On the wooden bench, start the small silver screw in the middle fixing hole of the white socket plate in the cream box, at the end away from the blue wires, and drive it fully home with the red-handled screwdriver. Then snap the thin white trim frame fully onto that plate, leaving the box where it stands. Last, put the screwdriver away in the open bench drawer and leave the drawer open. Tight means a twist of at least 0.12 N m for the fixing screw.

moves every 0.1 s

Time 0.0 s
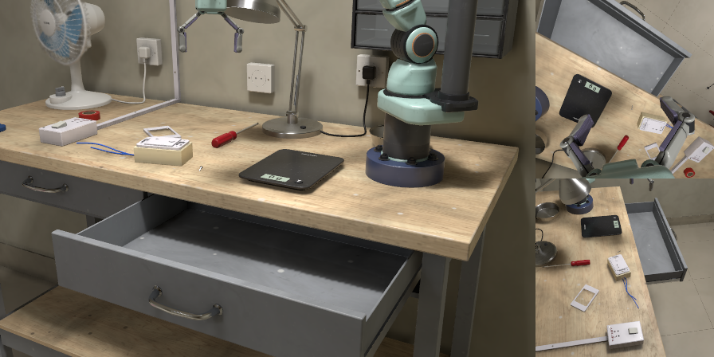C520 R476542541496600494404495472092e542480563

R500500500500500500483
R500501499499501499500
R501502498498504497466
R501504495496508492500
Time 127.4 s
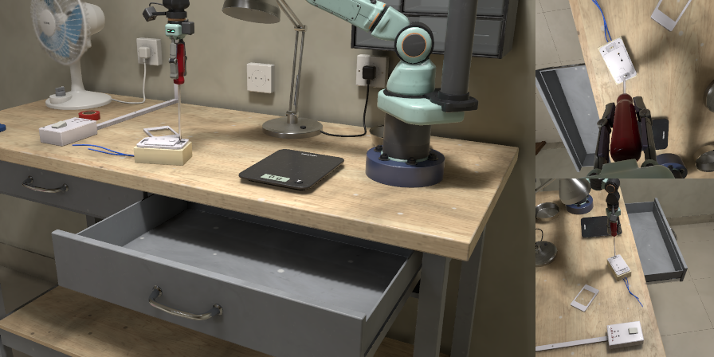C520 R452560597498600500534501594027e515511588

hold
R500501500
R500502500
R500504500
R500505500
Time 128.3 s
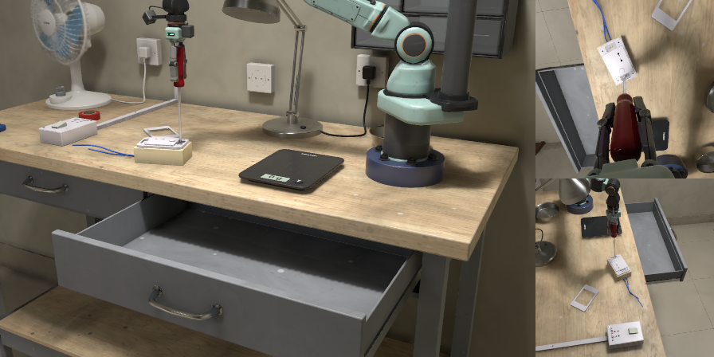C520 R452562597499600500534500594027e514512588

R499509501500523498500
R499509500499545499500
R500509500499564499500
R501509500499574499500
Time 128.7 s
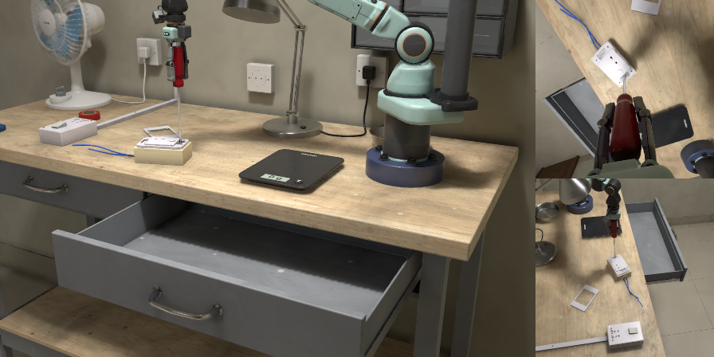C520 R451562597499600500570501572027e515510587

R501509500500579499500
R501509499500580499500
R501509499500581499500
R501509499499581499500
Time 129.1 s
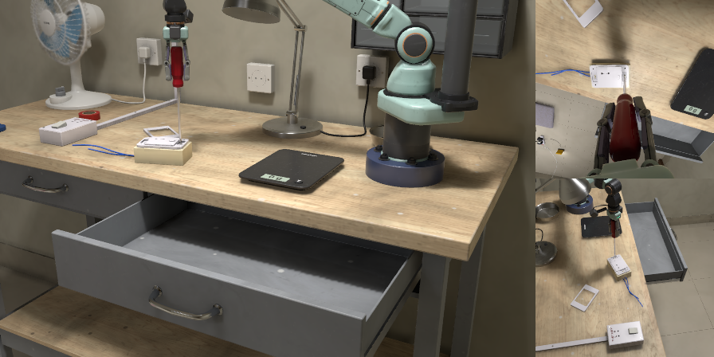C520 R451562597499600500600501498027e517505585

R501509499499581499500
R501509499499580499500
R501509499499580499500
R501509499499580499500
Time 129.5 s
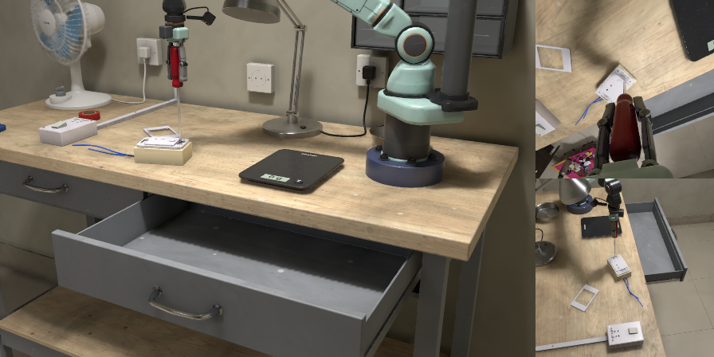C520 R451562597499600500567501426027e518503584

R500509499499581499500
R500509499499581499500
R500509499499581499500
R501509500499580499500
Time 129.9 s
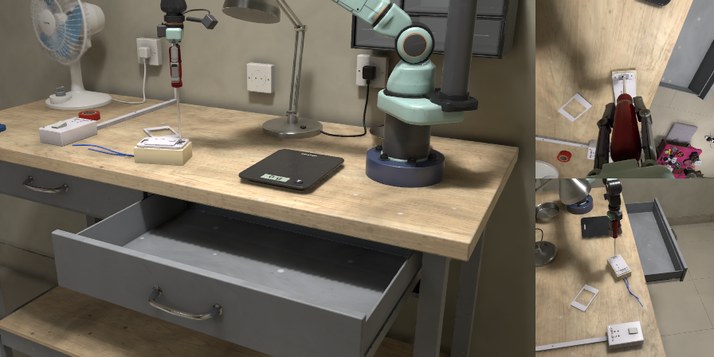C520 R451562597499600501491501400027e518503583

R501509500499580499500
R501509500498580499500
R501509500498581499500
R501509500498581499500
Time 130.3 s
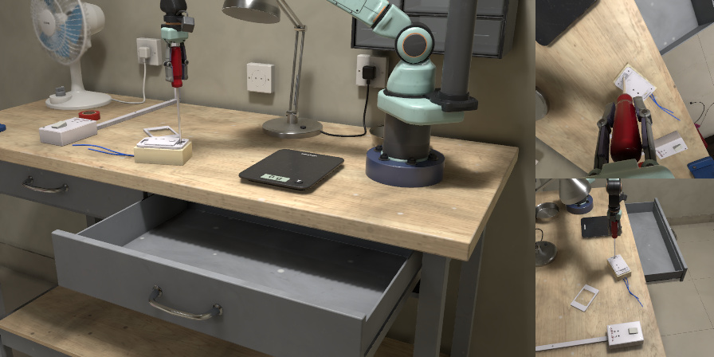C520 R451562597499600501421500439027e516505583

R500509500499581499500
R500509500499580500500
R500509500499580500500
R501509500499580500500e488525494
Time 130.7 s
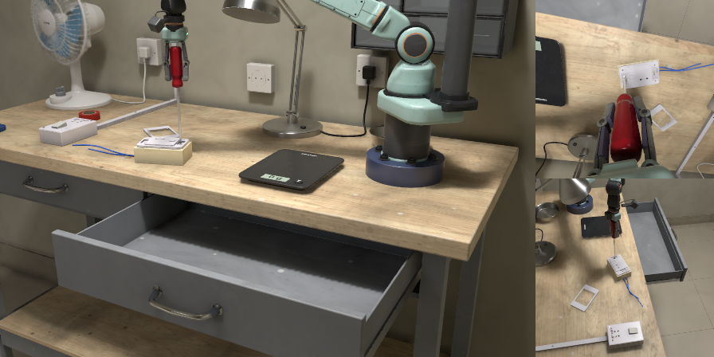C520 R451562597499600501401499517027e514510582

R501509500499581500500
R501509500499581500500
R500509500499581500500
R500509500499580500500
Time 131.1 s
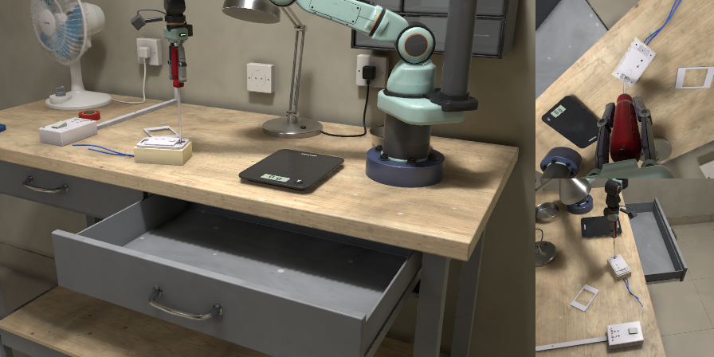C520 R452563597499600500446500584027e511516580

R500509500500580499500
R500509499500577499500
R500509499500558499500
hold
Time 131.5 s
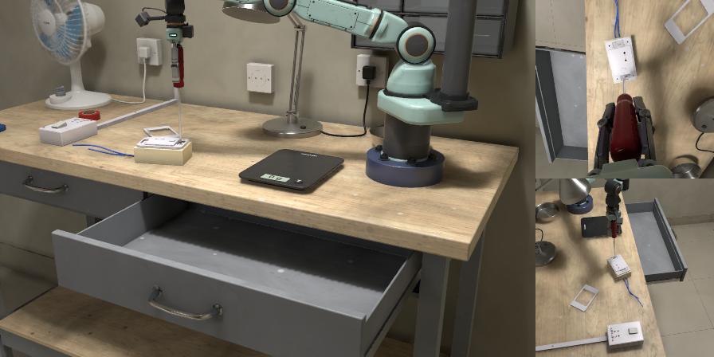C520 R452563597499600500515500599027e509521579

hold
hold
hold
hold
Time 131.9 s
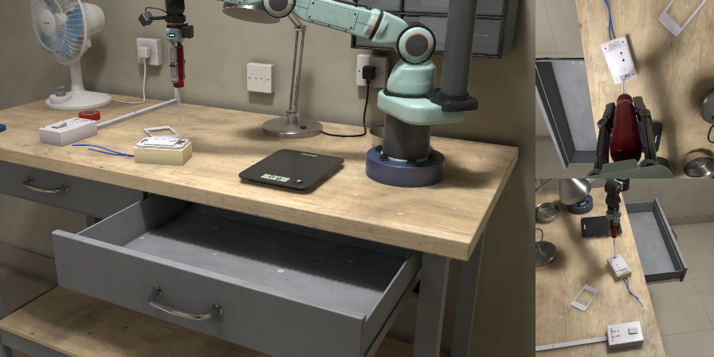C520 R452563597499600500523500597027e509521579

R499509500500490499500
R500508500500480500500
R501504500500479500500
R502500499501483501500
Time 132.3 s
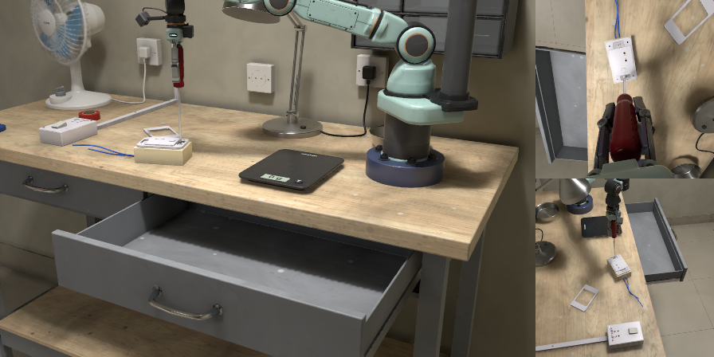C520 R452563597499600500508500600027e509520579

R502497499501483501500
R501495500501475500500e502495500
R500494500501458500500
R500495500501442500500
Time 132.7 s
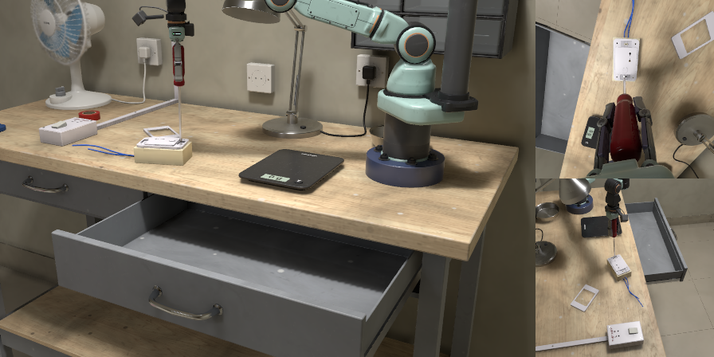C520 R452562597499600501479499598027e510519579

R499497500501430500500
R499498500501424500500
R499499500501422500500
R499499499501421500500
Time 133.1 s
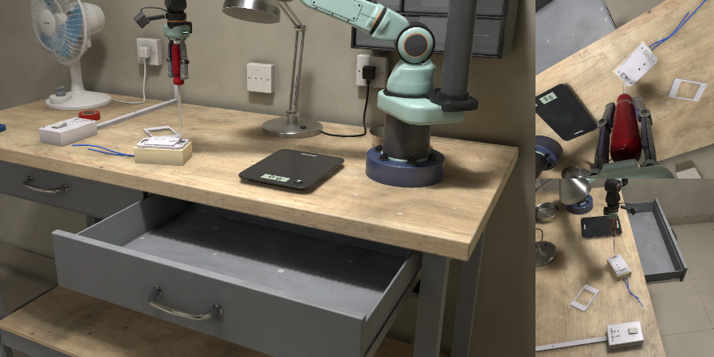C520 R452561597498600501417498555027e512514580

R499499499501421500500
R499499499501421500500
R500499499501421500500
R500499499501421500500
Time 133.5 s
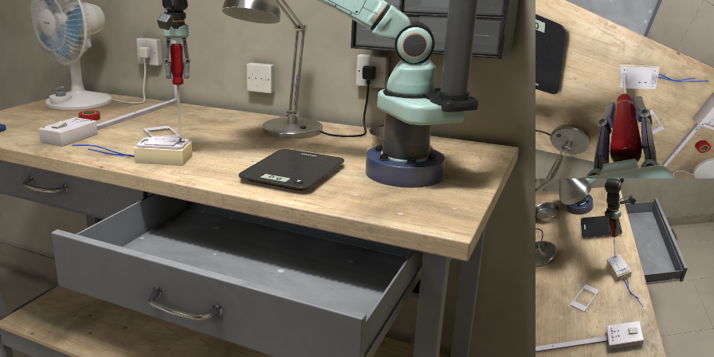C520 R452561597498600500403498476027e515507583

R500500499501421500500
R501500499501421500500
R501500499502421500500
R501500499502421500500
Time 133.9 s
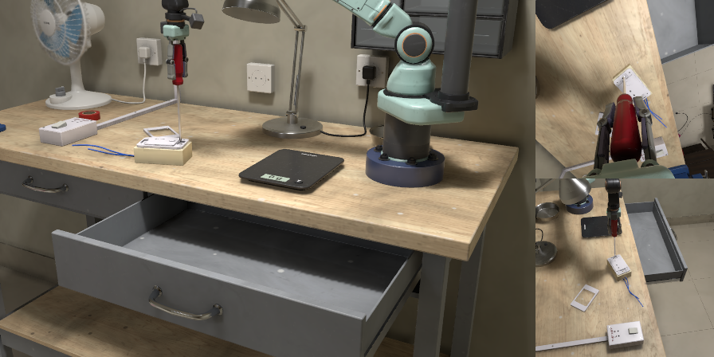C520 R452561597498600500452499412027e518503584

R501499499502421500500
R501499499501420499500
R501499500501420499500
R501499500501420499500
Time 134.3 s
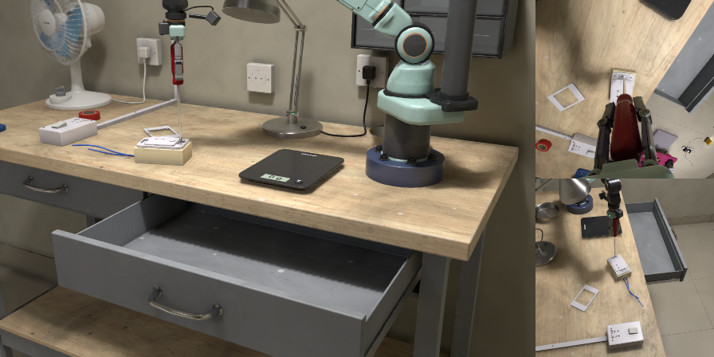C520 R452561596498600500532501405027e519502584

R501500500501421500500
R501500500501421500500
R501500500501421500500
R501500500502421500500
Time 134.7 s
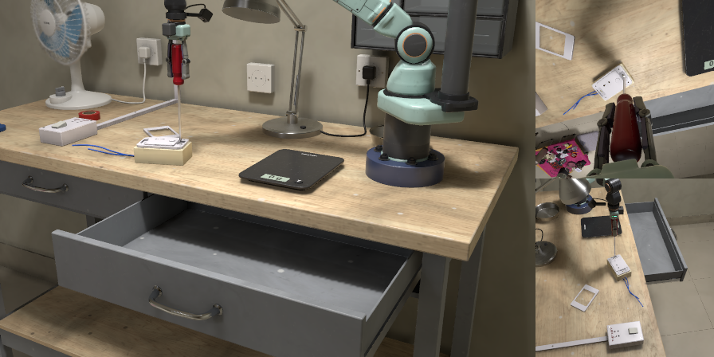C520 R452561596498600500592502460027e518502584

R501500501502421500500
R500500501501421500500
R500500501501421500500
R500500501501421500500e494512507
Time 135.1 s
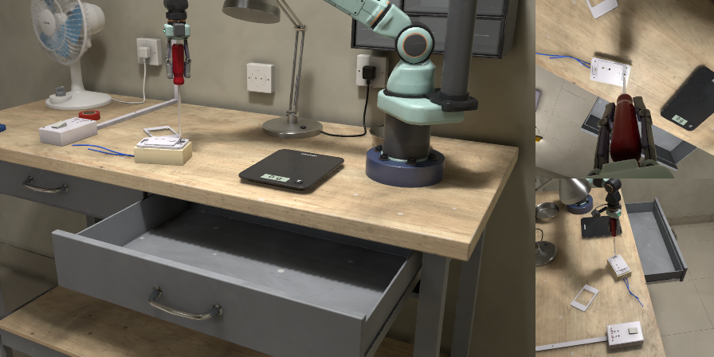C520 R452561597498600500592502540027e517505585

R500500501501420500500e494513507
R500499501501424500500e494515509
R500500501501443500500
hold
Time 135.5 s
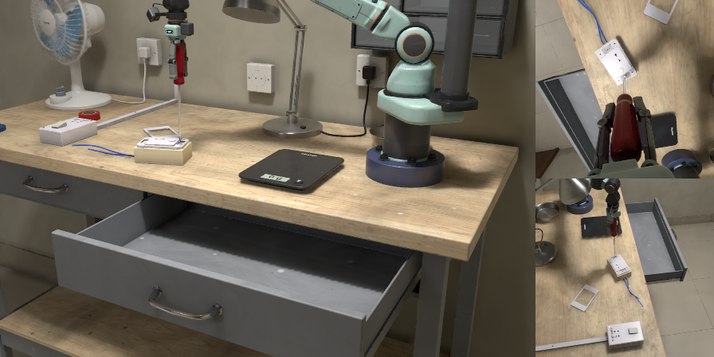C520 R452561597498600500541501591027e515509587

hold
hold
hold
hold
R500501500
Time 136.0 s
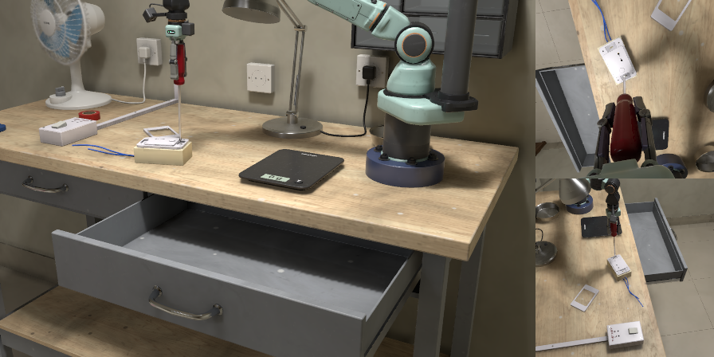C520 R452561597498600500534501594027e515510588

R500502500
R500504500
R500505500
R499505500
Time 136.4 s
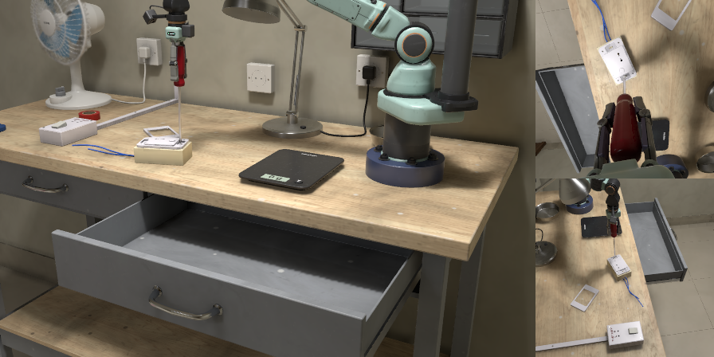C520 R452562597498600500534501594027e515510587

R499505500500499499500
R499507500
R498508501500503498500
R498509500500521498500
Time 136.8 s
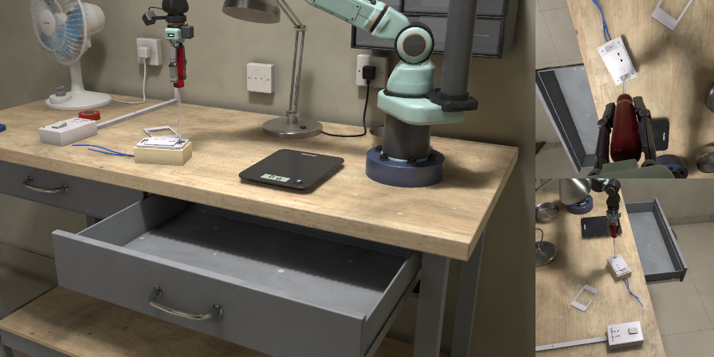C520 R452563597499600500535500594027e514511588

R499509500500542499500
R500509500500560499500
R501509500500569499500
R501509500499572499500
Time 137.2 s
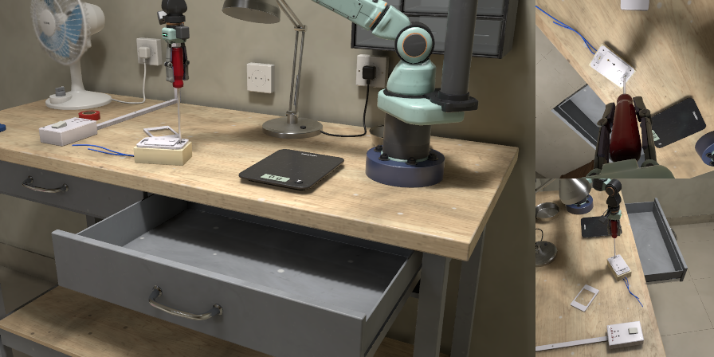C520 R451563597499600500580501560027e515508586

R501509500499573499500
R501509499499574499500
R501509499500574499500
R501509499500574499500
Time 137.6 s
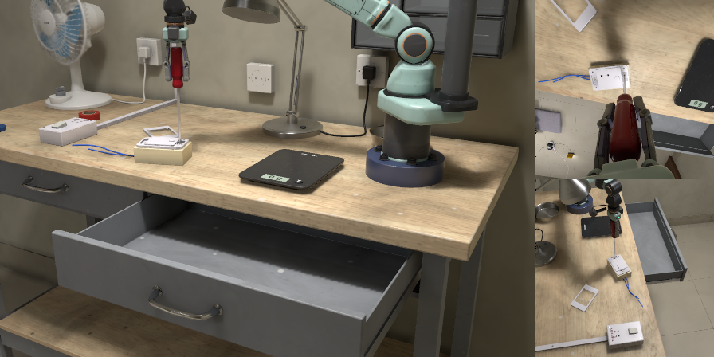C520 R451563597499600500599501490027e517505585

R501509499500574499500
R501509499499574499500
R501509499499574499500
R501509499499574499500
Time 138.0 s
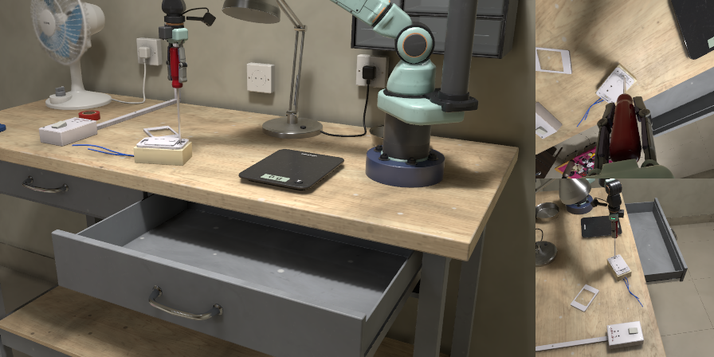C520 R451563597499600500565501424027e518503584

R501509499499571499500
R501509500499554499500
R501509500
hold
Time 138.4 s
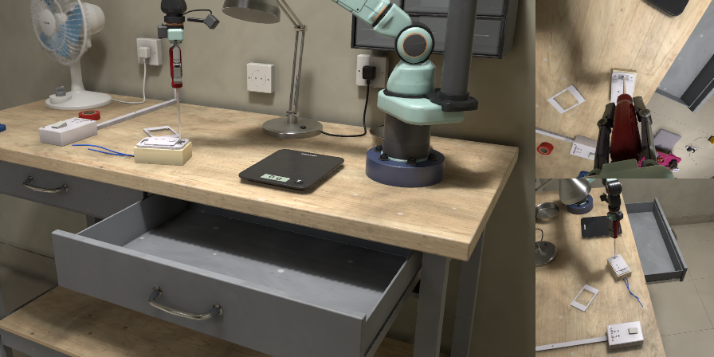C520 R451563597499600500517500402027e518503584

hold
hold
hold
R501510500500513499500
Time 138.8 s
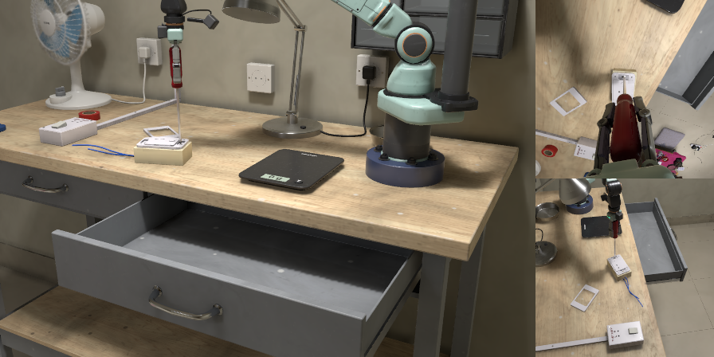C520 R451563597499600500515500401027e518504584

R501511500500522499500
R501511500500523498500
hold
hold
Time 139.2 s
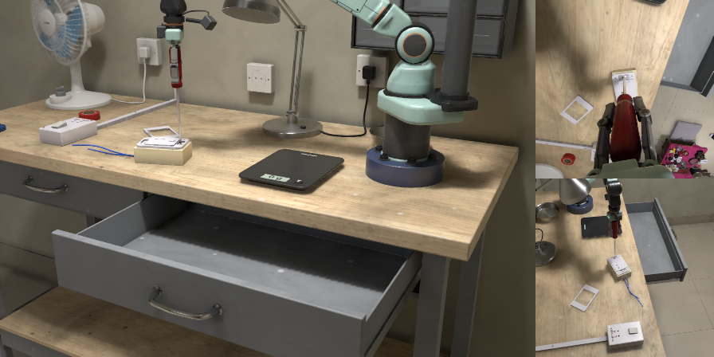C520 R451563597499600501495501400027e517504584

hold
hold
hold
R501511499499512499500
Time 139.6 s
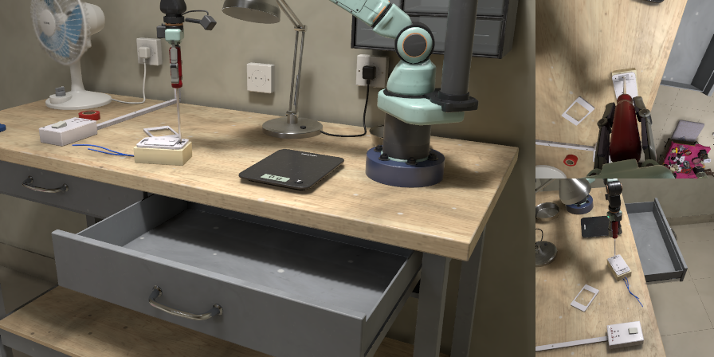C520 R451563597499600501494501400027e517504584

R501511499499522499500
R501511500499523499500
R501510500
hold
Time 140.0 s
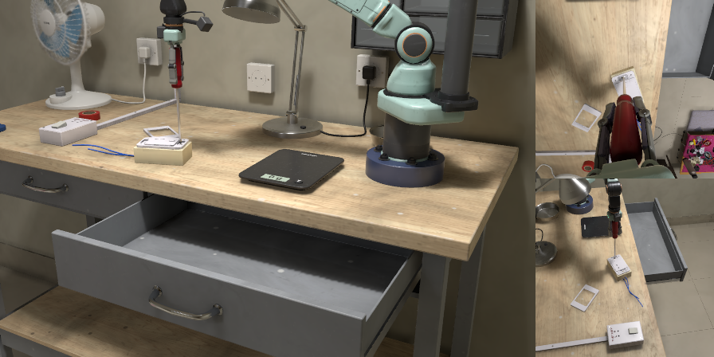C520 R451563597499600500474500403026e517505584

hold
hold
hold
R501510500500524499500
R500510500500543499500
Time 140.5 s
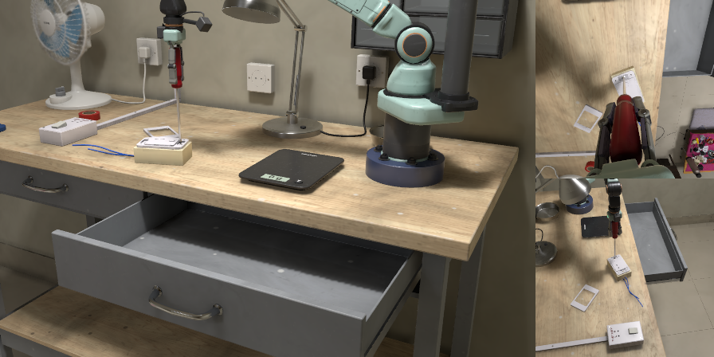C520 R451563597499600500470500405025e517505584

R500510500500544499500
R501509500500531499500
hold
hold
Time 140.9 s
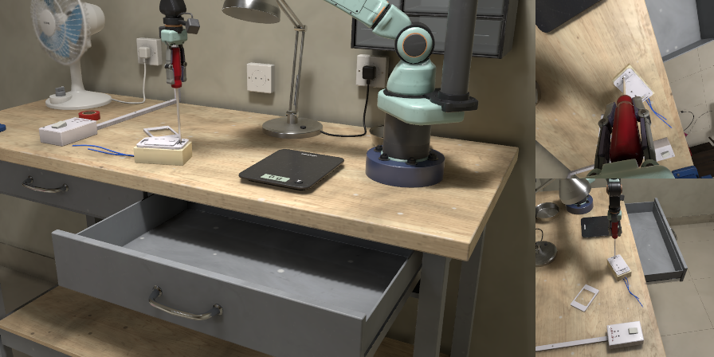C520 R451564597499600501438500422024e516506583

hold
hold
hold
R501510500499508499500
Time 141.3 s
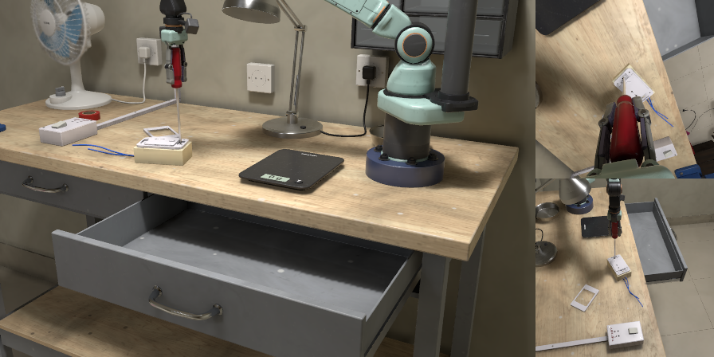C520 R451564597499600501436500423024e516506583

R501510500499513499500
R501510500499514499500
hold
hold
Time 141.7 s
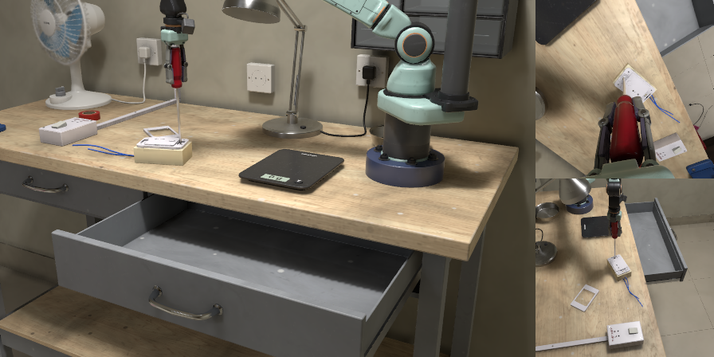C520 R451564597499600500428500430024e516506583

hold
hold
R500510500500488499500
R500510500500474499500
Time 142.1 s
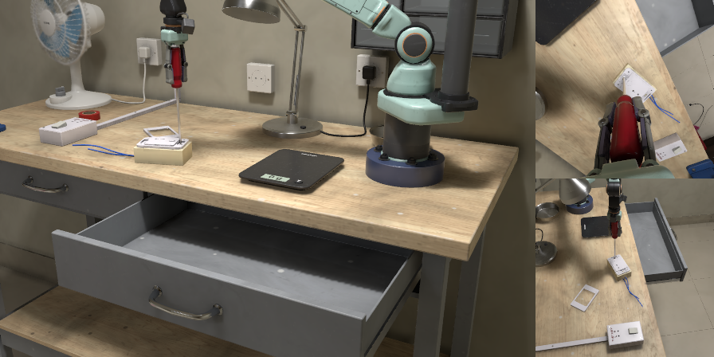C520 R451564597499600500431500428024e516506583

R500510500500461499500
R501509500500458499500
R502505499500467500500
R504499499500480501500
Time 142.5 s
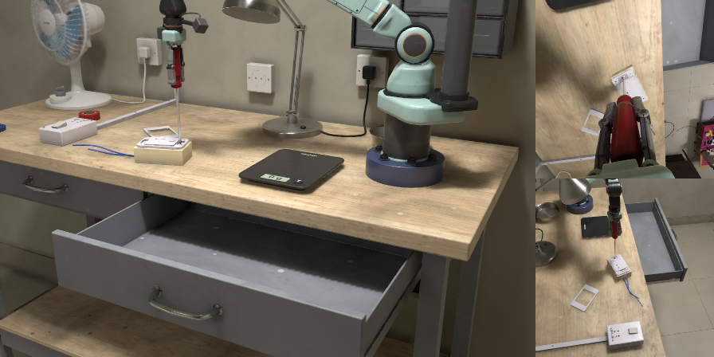C520 R451564597499600500463500407024e516505584

R504496499
R503492500
R502488501
R502486501501501501500
